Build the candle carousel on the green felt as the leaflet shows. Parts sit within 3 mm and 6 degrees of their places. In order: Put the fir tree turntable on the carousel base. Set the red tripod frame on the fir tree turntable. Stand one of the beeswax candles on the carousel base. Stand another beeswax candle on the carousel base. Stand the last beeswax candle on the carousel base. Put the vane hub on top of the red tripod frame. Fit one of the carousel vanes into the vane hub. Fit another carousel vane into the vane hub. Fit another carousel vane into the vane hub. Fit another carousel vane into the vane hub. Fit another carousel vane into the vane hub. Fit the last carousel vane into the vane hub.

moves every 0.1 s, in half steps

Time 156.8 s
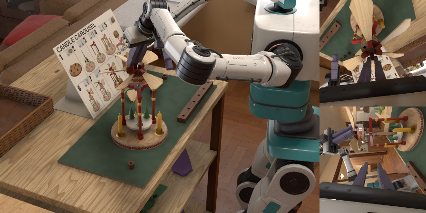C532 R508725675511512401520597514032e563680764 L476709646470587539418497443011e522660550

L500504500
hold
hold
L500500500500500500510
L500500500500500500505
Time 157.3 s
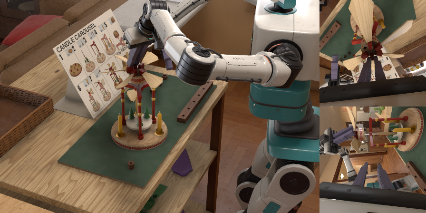C532 R508725675511512401520597514032e563680764 L476709646470587539418497443011e522660549

hold
hold
hold
hold
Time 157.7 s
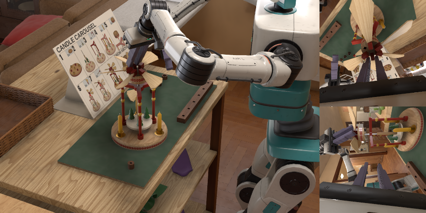C532 R508725675511512401520597514032e563680764 L476709646470587539418497443016e522660549

hold
hold
R493504505503500508500 L500496500
R485512514508498515506 L500488500
R473520525516496527500 L503474503501496498500
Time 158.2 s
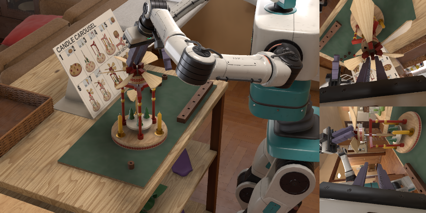C532 R507726676510516402514597517032e562680763 L476708646470587539418497443016e522660550

R461528533523494538500 L509462505501490496500
R453534542527492545500 L522456511505480491500e505468512
R451540548530490547500 L535456520509466487528
R450542549530486547500 L555466529512454484500
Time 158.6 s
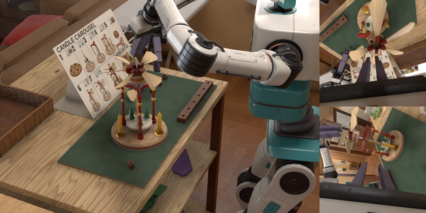C532 R497734685508537408482592536038e559677760 L481699648470588538428505431016e523654552

R450542549530484547500 L569478536514446481500
R451544548533482547500 L575490538515442479500
R451546548535478546500 L578500541517442478500e505460536
R451550548534476543500 L577506543518442479500e507458543
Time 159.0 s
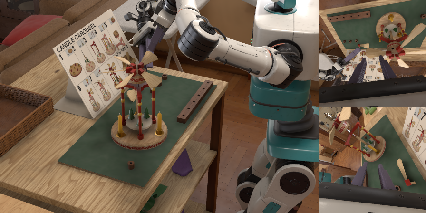C532 R486743696503560420446568549038e554676755 L497697657467588534464522409044e524645559

R452554543534474540500 L576512544517440480500
R455556537534472537500 L574516546517440480500
R458558530534470534500 L573520544517442480500
R467558519529474528500 L568526543519442482500
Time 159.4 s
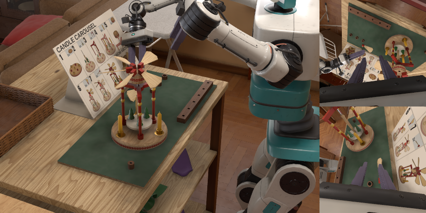C532 R477755704499578438420537547038e548678748 L513700666465589530510535407044e525637572

R475552507523480520500 L563534546519444482500e512470569
R485536503515490513500 L550538543516452485500
R494522498508496507500 L535540536512462489500
R497510497 L519532524508476494500
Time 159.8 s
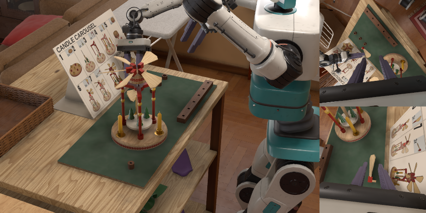C532 R473764705497585447412523542038e546680744 L524708675464589527546542422044e527632586

L507522514505490497500
L502512504
L502504501501500498500
hold
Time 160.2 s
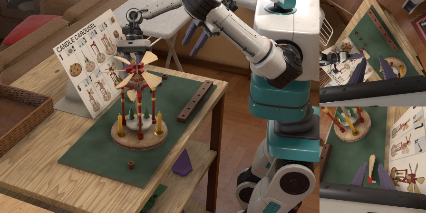C532 R473764705496585447412523543038e546680744 L525711677464589527550543425044e527632589

hold
R501504496500498500500
R504510493
R503518487500498500500
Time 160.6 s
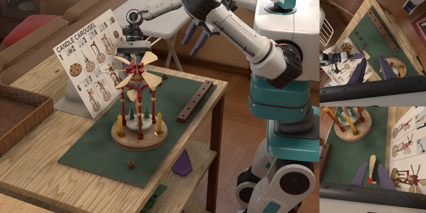C532 R473766703497585447412523542038e545681744 L525711677464589528550543425044e527633589

R503524484502498501500
R501528480
R500528482
R499520489
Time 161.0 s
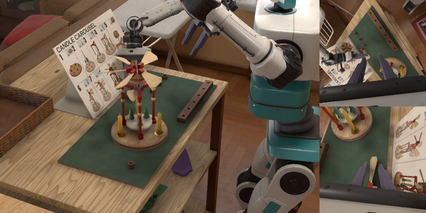C532 R474771700497585448411522541038e544684742 L525711677464589527550543425044e527633589

R500510494500500500462
R501506496
R500504497
hold
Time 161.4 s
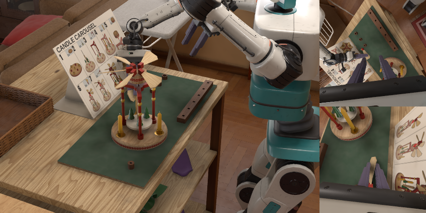C532 R474772699497585448411522541008e544685741 L525711677464589527550543425044e527633589

hold
hold
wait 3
R500500500
R500494500
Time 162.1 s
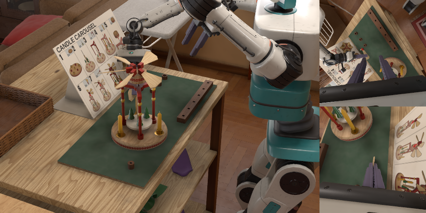C532 R474772699497585448412522541002e544685741 L525711677464589527550543425044e527633589

R500480500
R500466500498502499500
R503452497492506493500
R509444492486510488500
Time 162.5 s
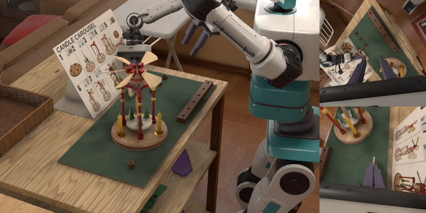C532 R474765699498584446413525542002e545681743 L525711677464589528550543425044e527633589

R520442486477518480500
R534444479470524471500
R545446473465526464500
R550450469465526461500
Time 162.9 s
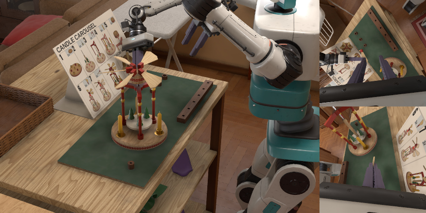C532 R480753694502572430428550548002e549679749 L525711677464589528550543425044e527633589

R554456468464524459500
R556458466464522456500
R557460465465520451500
R557460465465516451500
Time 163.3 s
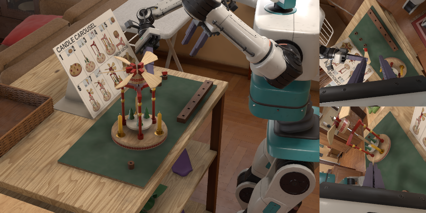C532 R492744687508549413459581542002e555681756 L525711677464589528550543425044e527633589

R554458465467512450500
R551456465468510448500
R547454464469508450500
R543452466471504454500
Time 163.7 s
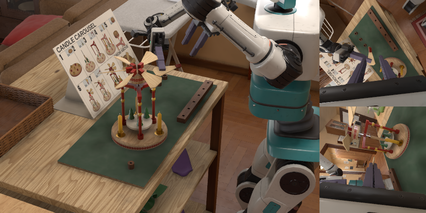C532 R504734679514522404496597522002e559685761 L525711677464589528550543425044e527633589

R535454469476502461500
R524460473482500469500
R514472481489500482500
R506482490494500492500
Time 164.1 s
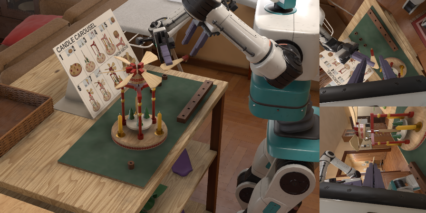C532 R509725673516505401519598508002e561687762 L525711677464589528550543425044e527633589

R501492496
hold
R500500500
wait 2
L497506500
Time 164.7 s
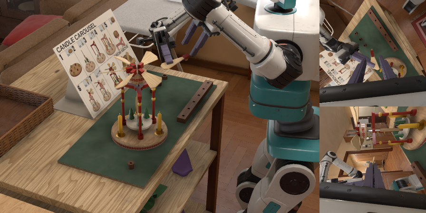C532 R509724673516504401520598507002e561687762 L525711677464589527550543425044e527633589

L493512502
L489520504500500503500
L486528507
L488530508
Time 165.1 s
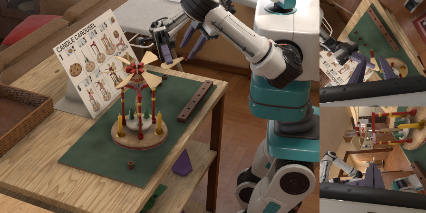C532 R509724673516504401520598507002e561686762 L523715678463589527550544425044e526634591

L489526509
L492520506
L495512503500500500463
L497506503
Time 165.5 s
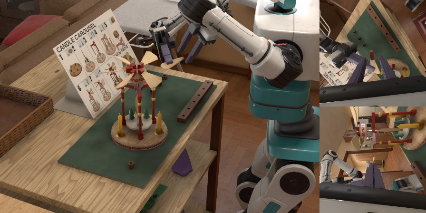C532 R509724673516504401520598507002e561686762 L521720679463589527550544425044e524636593

hold
hold
L498500499
hold
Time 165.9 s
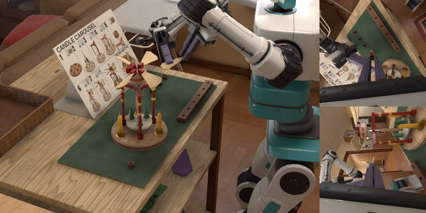C532 R509724673516504401520598507002e561686762 L521720680463589528550544425011e524637593

hold
hold
L500500500500500500504
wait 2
R500500500500498500530
hold
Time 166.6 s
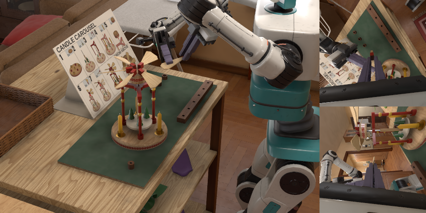C532 R509724673517504401520598507004e561686762 L521720680463589527550544425011e524637593

R500500500500500500500
hold
hold
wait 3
L501500496
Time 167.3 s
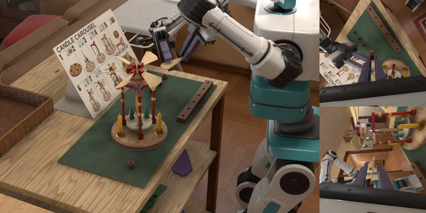C532 R509724673516504401520598507032e561686762 L521720679463589528550544425011e524637593

L502500489
L503502479
L506502468501498498500
L507500458502492494500
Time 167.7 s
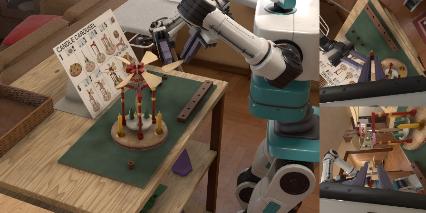C532 R509724673516504401520598507032e561686762 L522720674464589528551544426011e524637588

L505498451504484490500e502496454
L501496453506472481500e502500452
L494492458509460474500e499508452
L487488463511452469500
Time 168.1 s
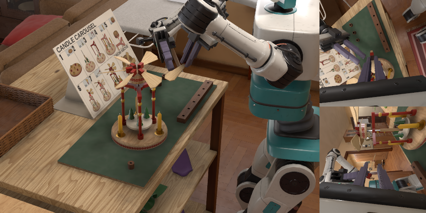C532 R509724673516504401520598507032e561686762 L521719664472592526573538444011e524637577

L483486467509448468500
L481484470506446468500
L478480473505446470500
L476480476504446471500
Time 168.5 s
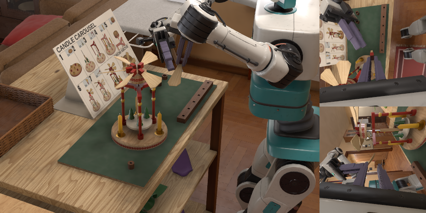C532 R509724673516504401520598507032e561686762 L517715658485596521596520481011e523640569

L476480476504446471500
L474480478501444472500e505498488
L474480478498444472500
L473480479494446474500
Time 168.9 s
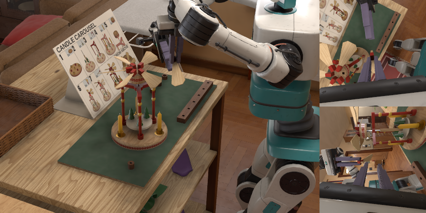C532 R509724673516504401520598507032e561686762 L511710653498598518597498523011e524640567

L473480479494446474500
L473480479493444475500
L473480479490444475500
L472480481487444475500
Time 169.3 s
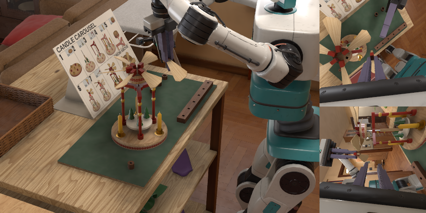C532 R509724672516504401520598507032e561686762 L505706648511598513577483561011e523641568

L470482482487444475500e499494523
L469484481486446477500e499494526
L469482481483446477500
L469484481480446477500
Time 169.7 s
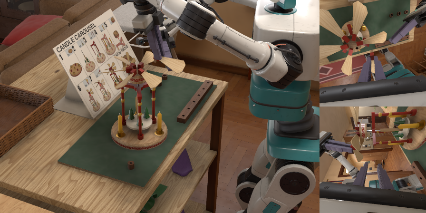C532 R509724673516504401520598507032e561686762 L499702644525596509541481589011e523640574

L469488481479446479500
L468494483477448480500
L469498484478452483500
L475508486481462486500
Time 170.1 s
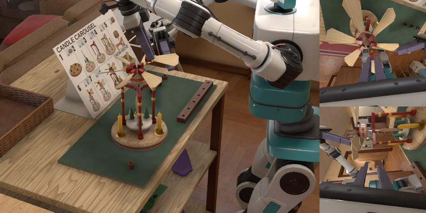C532 R509724673516504401520598507032e561686762 L492701641536593505503494600011e520642582

L479514490485472490500
L487516494491484495500
L494512498496494499500
hold
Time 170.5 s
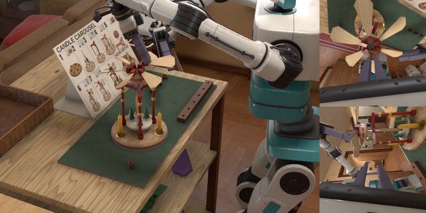C532 R509724673516504401520598507032e561686762 L490704639539592503492500600011e518645586

L498502499
hold
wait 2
L499500502499500502500
L499502502497500503500
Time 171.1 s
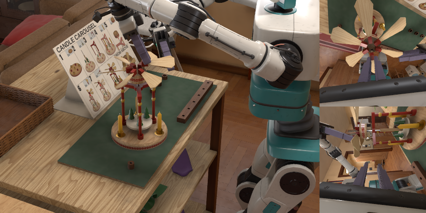C532 R509724673516504401520598507032e561686762 L489704639539592503492500600011e518645586

L499504502
L502508501
L500510500
L500510500
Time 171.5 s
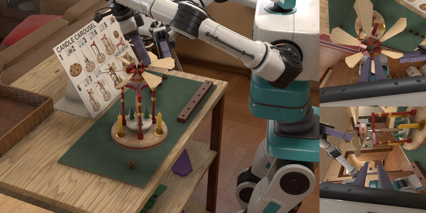C532 R509724673516504401520598507032e561686762 L489705640538593502492501600011e518645586

L500510500
L500510500
L501510498
L503510500
